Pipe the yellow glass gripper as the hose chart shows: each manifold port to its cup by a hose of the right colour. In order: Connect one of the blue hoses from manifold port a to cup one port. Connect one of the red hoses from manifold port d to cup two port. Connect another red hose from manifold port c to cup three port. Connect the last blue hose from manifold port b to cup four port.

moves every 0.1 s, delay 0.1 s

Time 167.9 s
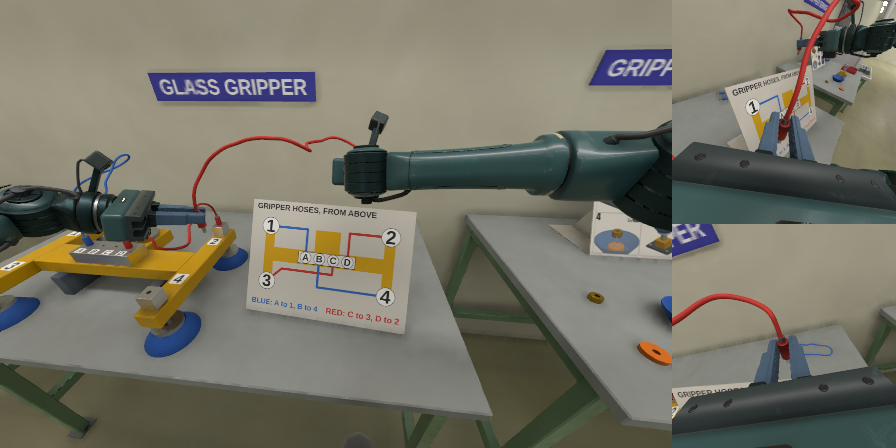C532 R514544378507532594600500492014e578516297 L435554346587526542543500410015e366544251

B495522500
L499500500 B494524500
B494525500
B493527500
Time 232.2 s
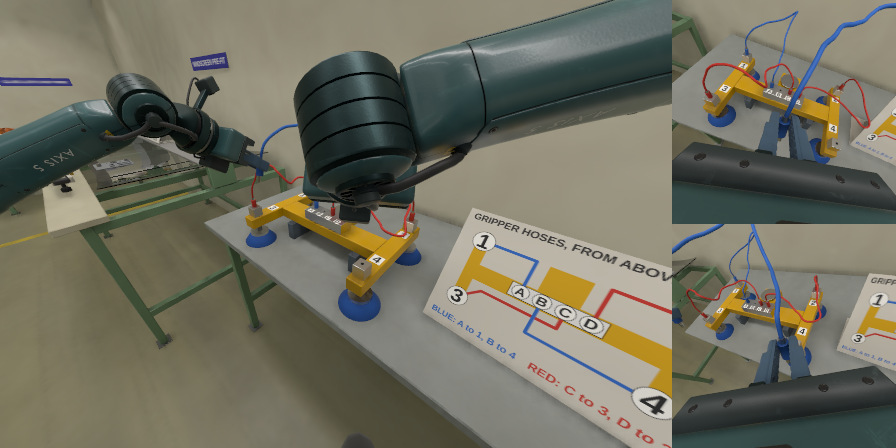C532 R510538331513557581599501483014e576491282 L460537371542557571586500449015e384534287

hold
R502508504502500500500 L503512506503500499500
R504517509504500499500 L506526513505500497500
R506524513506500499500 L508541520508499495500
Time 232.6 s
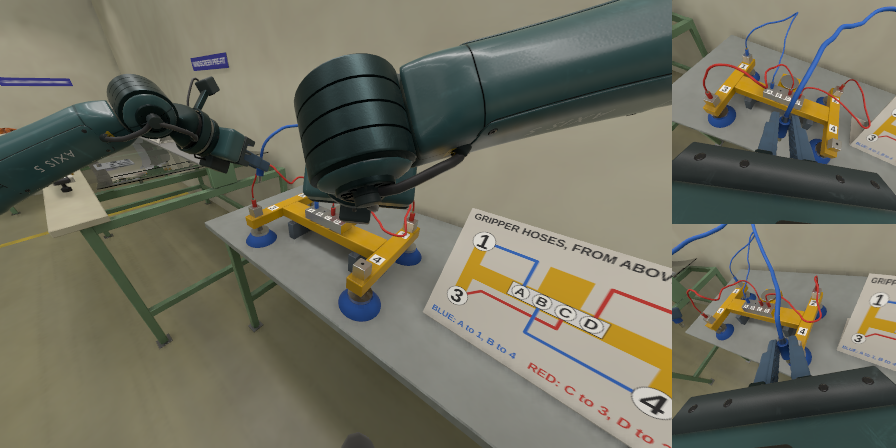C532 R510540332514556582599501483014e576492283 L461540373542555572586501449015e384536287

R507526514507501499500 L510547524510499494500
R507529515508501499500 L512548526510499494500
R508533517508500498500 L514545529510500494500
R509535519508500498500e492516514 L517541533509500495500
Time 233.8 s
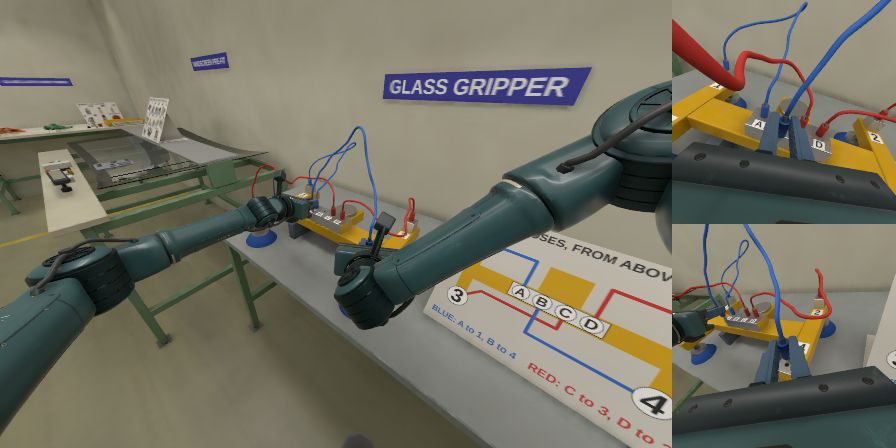C532 R519576352517529594598500482014e567513299 L484580417549527583586500450015e419556310

R502511508 L511502524
R502510507501500500500 L506500519
R501507506 L503495515501499500500
L502495509
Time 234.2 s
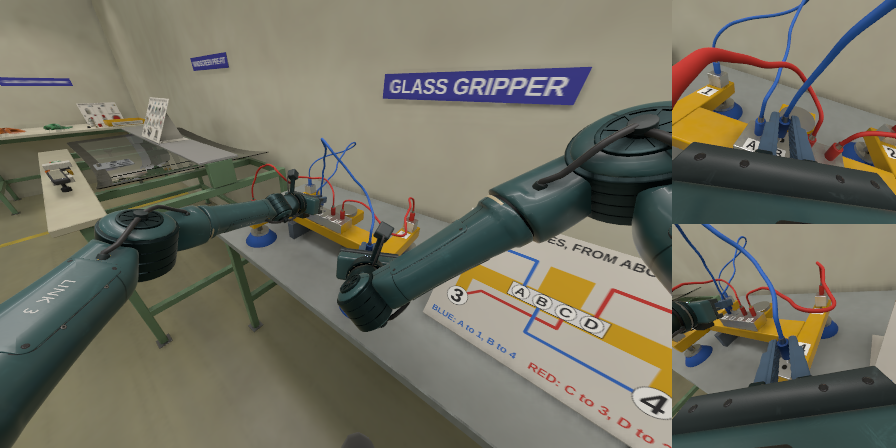C532 R520581356517528595598500482014e567516300 L489582426549526583586500450015e436545315

R500501501 L500497503
hold
hold
hold
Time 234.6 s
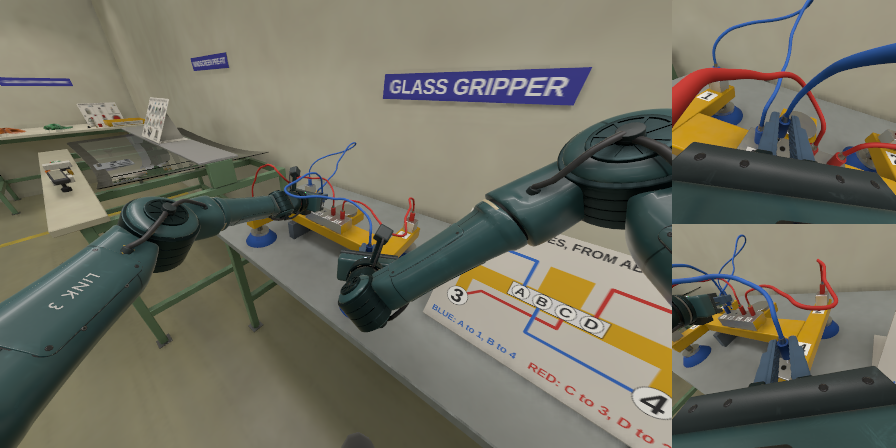C532 R520582357517528595598500482014e567517300 L489581428548526584587500450015e437544315

hold
hold
R498500501 L501501499
R496502501 L503502498
R495503502 L503504497
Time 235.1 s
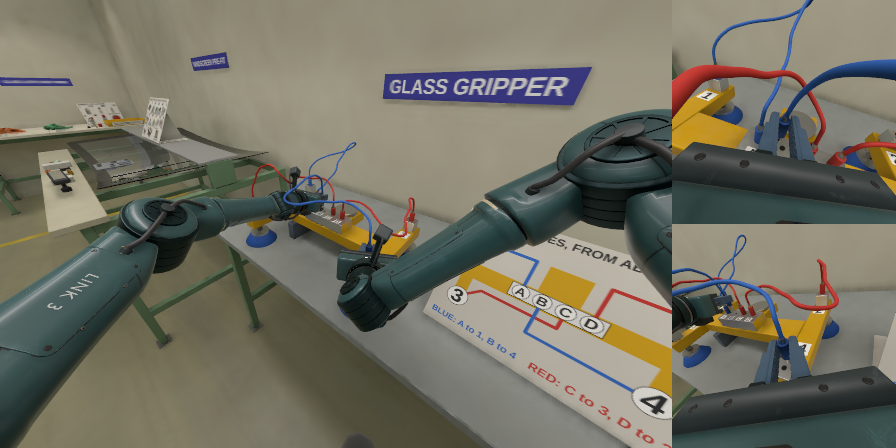C532 R519582357517528595598500482014e566517301 L490581428548526584587500450015e437545315

R495503502 L503504497
R496503502 L503505497
R496504501 L502505498
R497504501 L501505499
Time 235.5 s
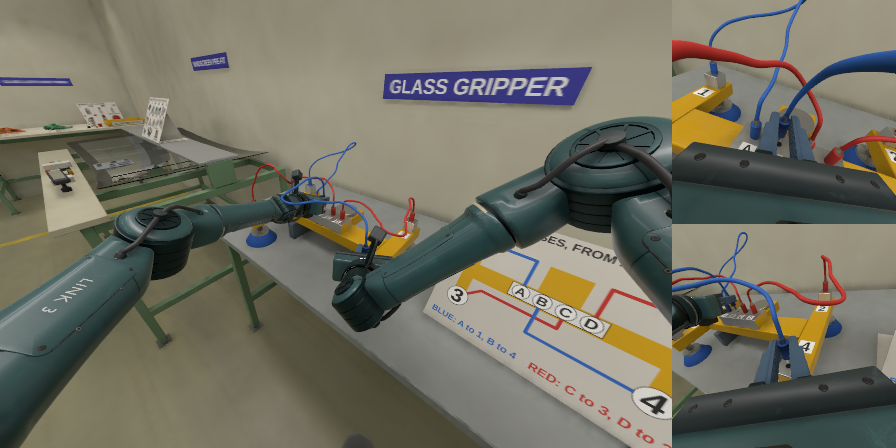C532 R517583358517528595598500482014e564519301 L491583427548526584587500450015e435548314

R499504500 L501505499
R500504500 L501505499
R500504500 L500505500
R500504500 L500506500
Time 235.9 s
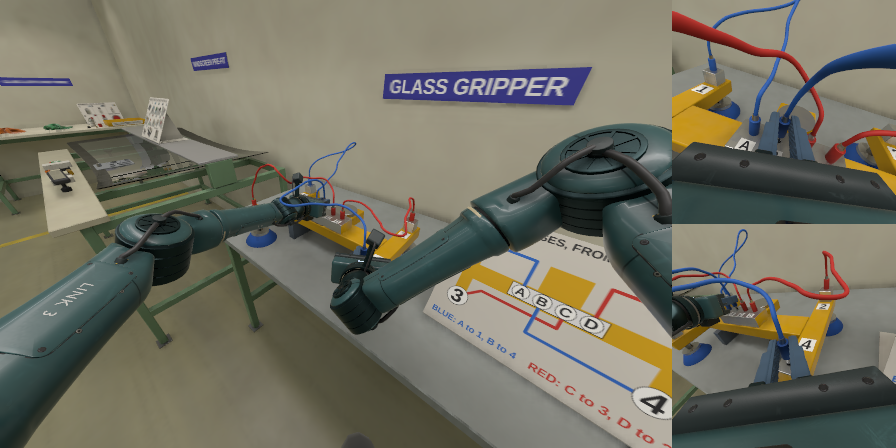C532 R517585358517527595598500482014e564520302 L491585426548526584587500450015e435550314

R500504500 L500506500
R500505500 L500508500
R500505501 L500510500
R501505501e497499500 L501508501
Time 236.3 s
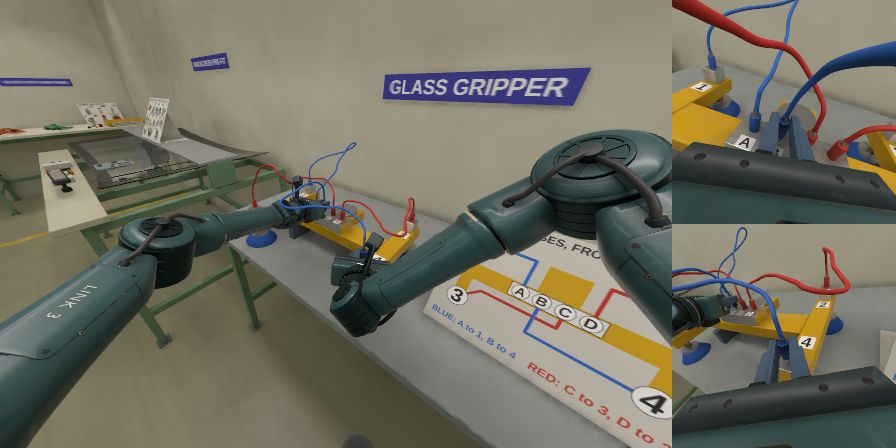C532 R517586358517527595598500482014e563521303 L491587426548526584587500450015e435551314

R500506500e497499500 L501508501
R500506500e498502501 L501510501
R500507500 L500512501
R500507500 L500513501
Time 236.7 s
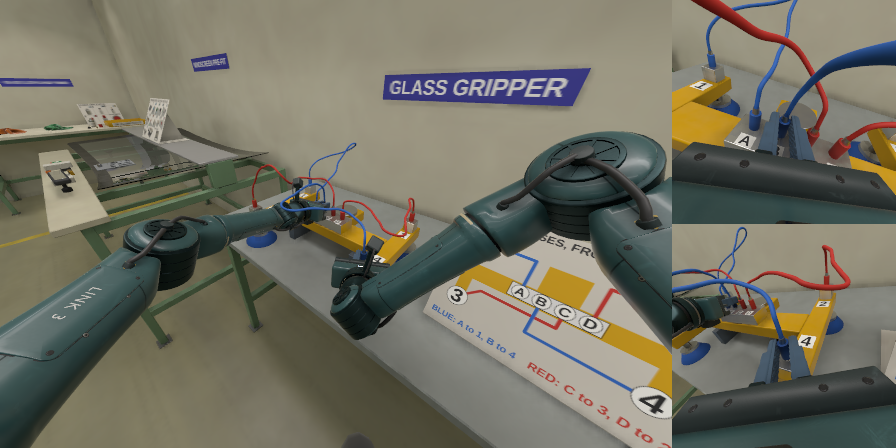C532 R517588358517526595598500482014e562522303 L491588427548525584587500450015e436552315

R500507500 L500515500
R500508500 L500516500
R500509500 L500515500
R500510500 L500517500
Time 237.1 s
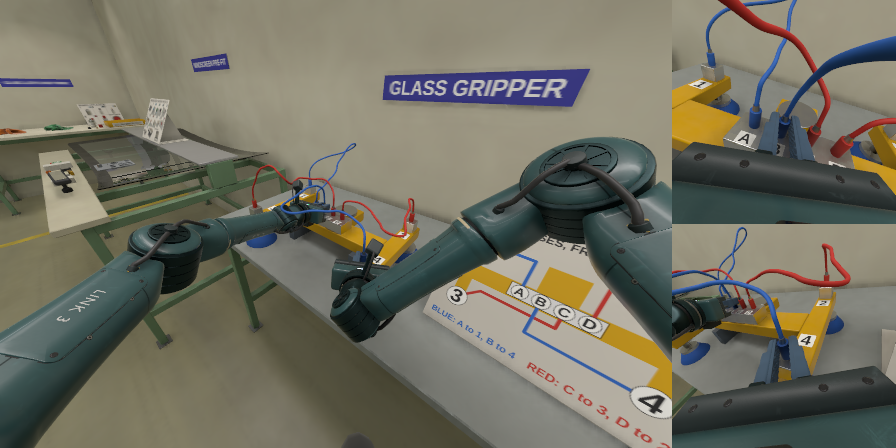C531 R517589358517525595598500482014e562523304 L491589427549523584587500450015e437554315

R500511501 L500519500
R500513501 L500522500
R500513501 L500524500
R500512500 L500524500
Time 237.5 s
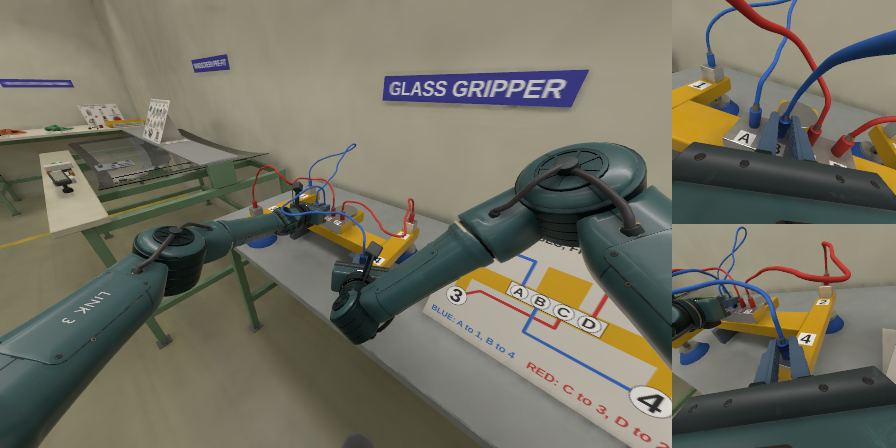C531 R517590359517525595598500482014e561524304 L491590427549522584587500450015e438555315

L500522500
hold
hold
R500508501 L500513500
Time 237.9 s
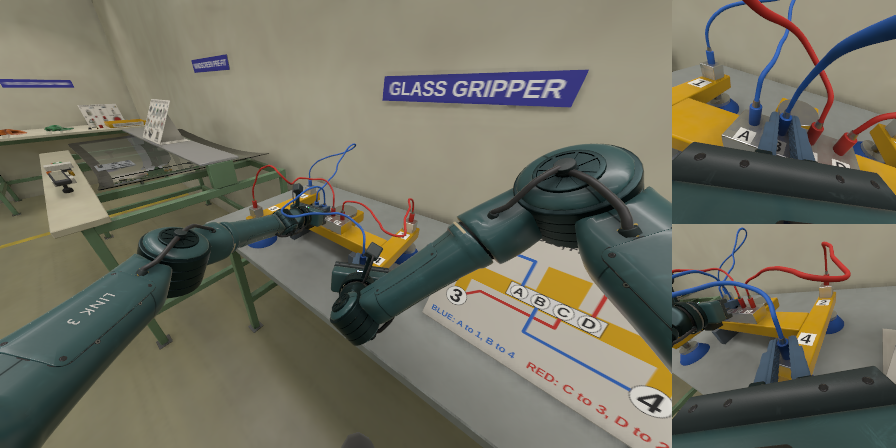C531 R517590359517524595598500482014e561524305 L491591428549522584587500450015e439555315

R500505501 L500508500
R500502500 L500503500
R500499500 L500499499
R500498500 L500498499
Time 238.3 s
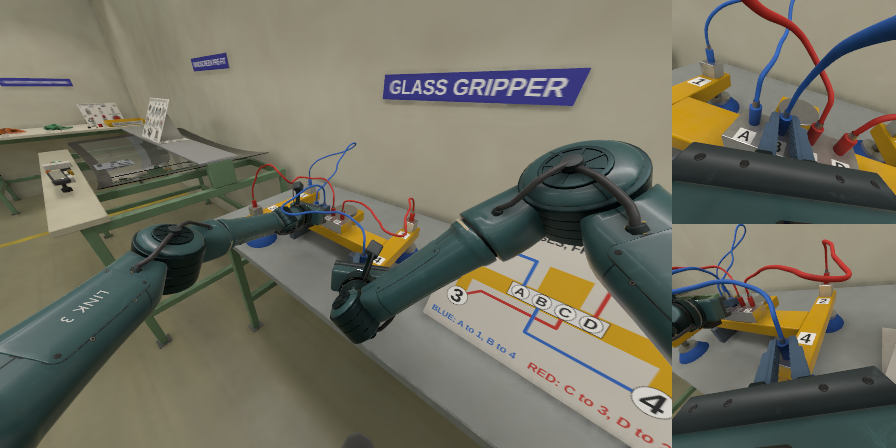C532 R517590358517527595598500482014e562523303 L491590426548525584587500450015e437554314

R500497500 L500497499
hold
hold
R500499499
hold
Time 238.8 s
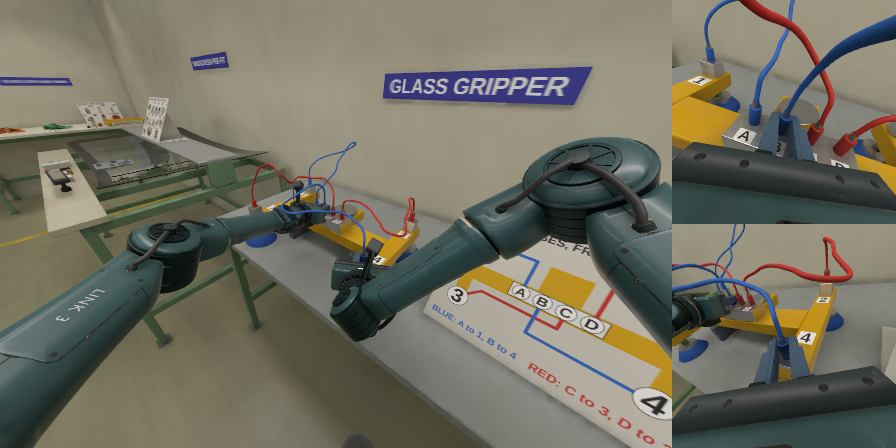C532 R517590357517528594598500482014e562523302 L491590426548526584587500450015e437553314

R500499499500500500500
hold
R500499499500500500515 L500496499500500500514
L500496499500500500511
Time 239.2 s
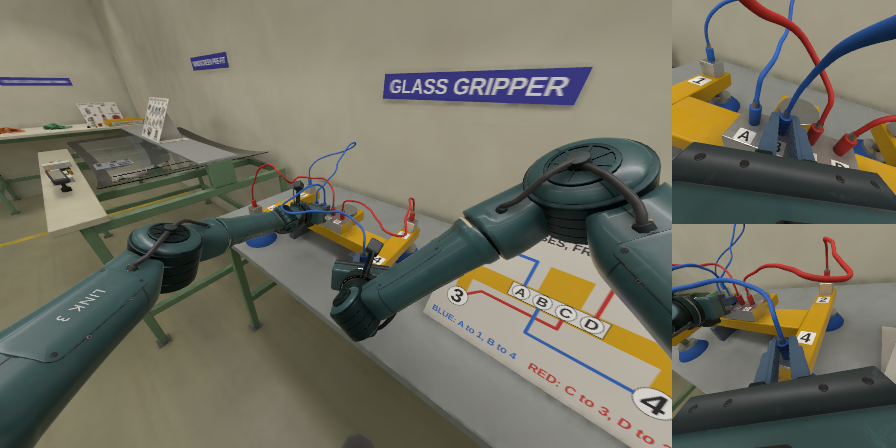C532 R517590358517528594598500482015e563523303 L491590426548526584587500450015e437553314

hold
hold
R500501499 L499503498
R499499496 L497502492499501500500
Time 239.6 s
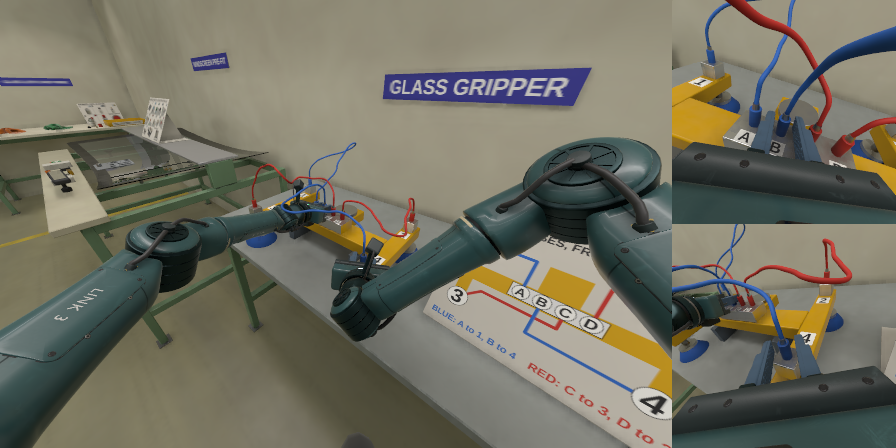C532 R517589357517528594598500482029e563523303 L491590426548526584587500450026e436553314

R499496493501500500500 L493499487
R499495492 L491496485499500501500
R499494489 L484496479497501502500
R498493485 L476495469495503503500
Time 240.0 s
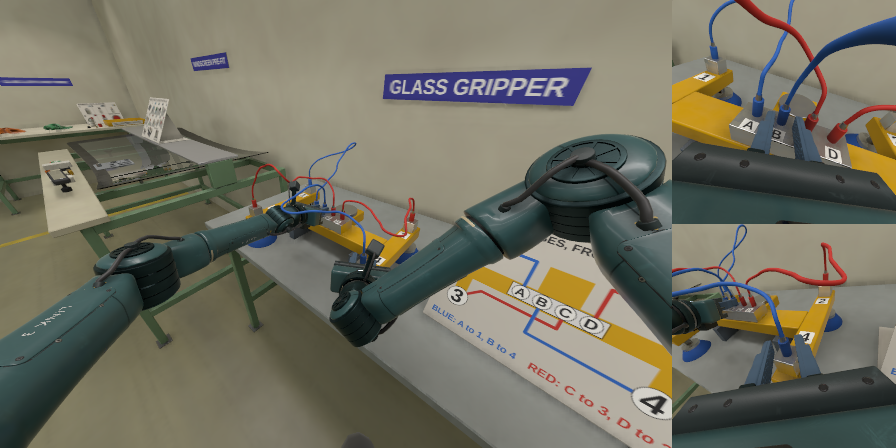C532 R517587354517527595598500482029e563521302 L487589419548529583586500450026e423561310

R497491480 L468496462492505505500
R497490476e496491497 L465500461489508507500
R499490476 L464501465489510507500e458472482
R499492478499500500500 L465502470491512505500e465491479
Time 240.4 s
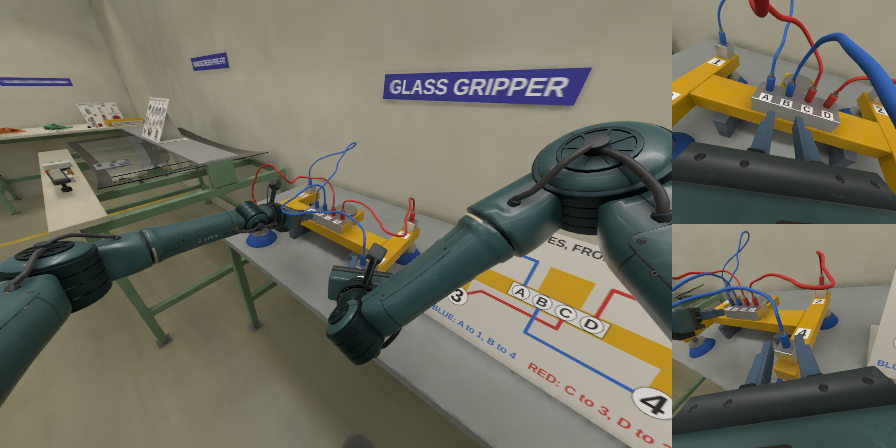C532 R516583345517527595598500482029e562518301 L473588405552543573581501442026e402552303

R499492479 L466500473494514503500
R499493478499501500500 L463497475498514500500
R500492476499501500500 L459493476502514497500
R500492476499500500500 L456489477505513494500
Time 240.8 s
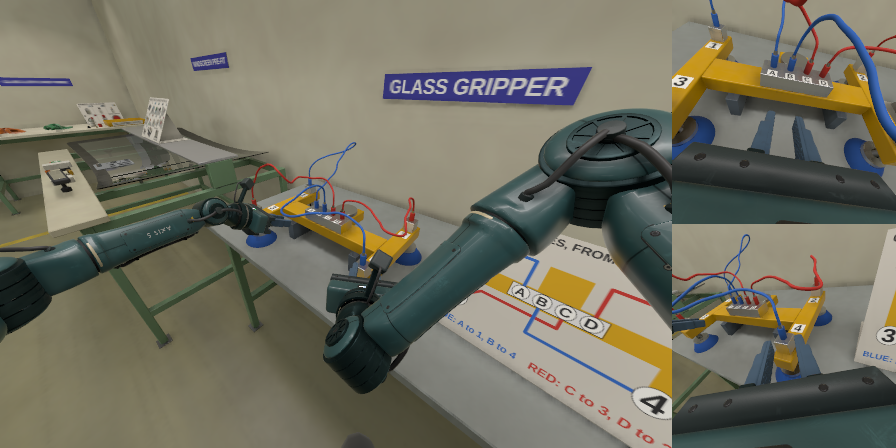C532 R515580335517529594598500482029e561516301 L458586394564546561569500427026e390557292

R500492478499500500500e491487495 L456486479507511491500
R501494481e488483494 L458486482507508490500
R500495483499500500500e490487495 L461487485507506491500
R501496486e493491496 L469489489505505492500
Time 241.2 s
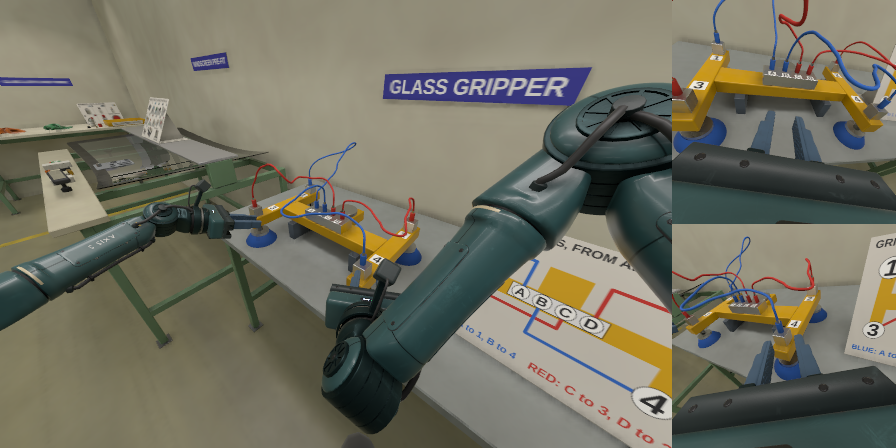C532 R515577327517530594598500482029e558511299 L440581386576532556559500420026e382562282

R501496489e493492496 L478491492504504494500
R500498494e495494497 L489495496
Re498498499
L500501500
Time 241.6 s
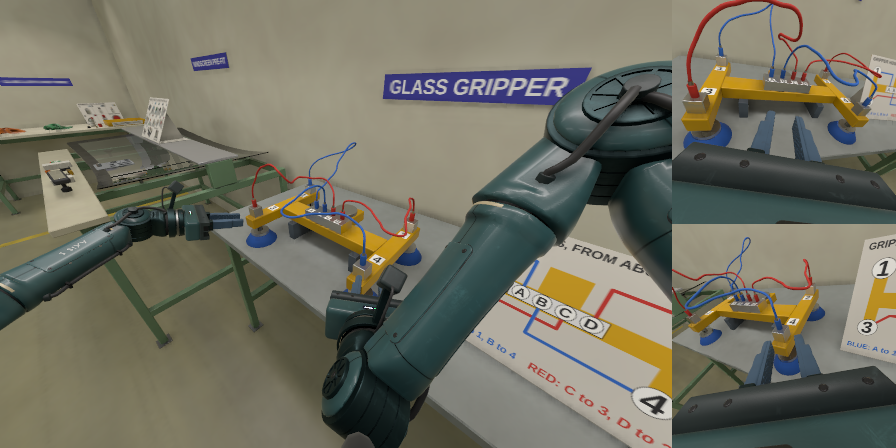C532 R515576324517531594598500482029e556509298 L434578384580526555556500417026e381563279

hold
hold
hold
hold
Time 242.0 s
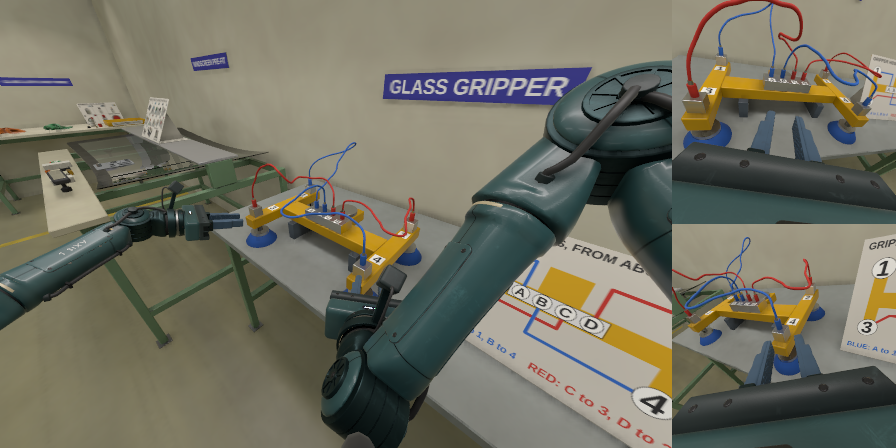C532 R515576324517531594598500482029e556509298 L434578384580526555557500418026e381563279

hold
hold
hold
hold
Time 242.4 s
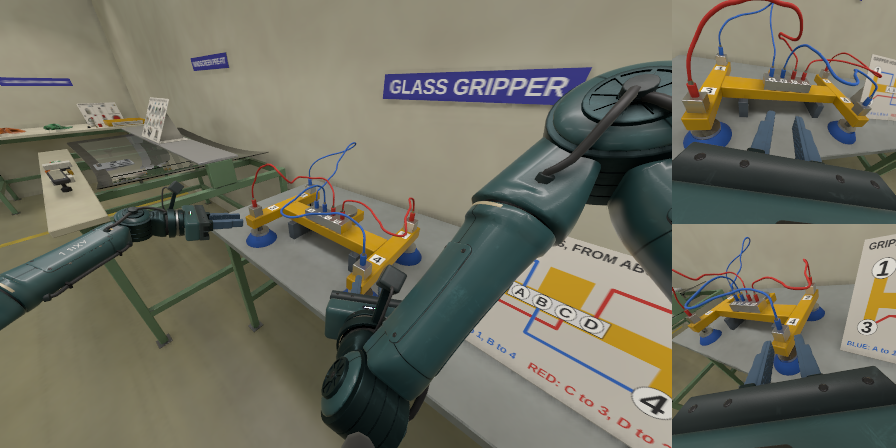C532 R515576324517531594598500482029e556509298 L434578384580526555557500418026e381563279

done
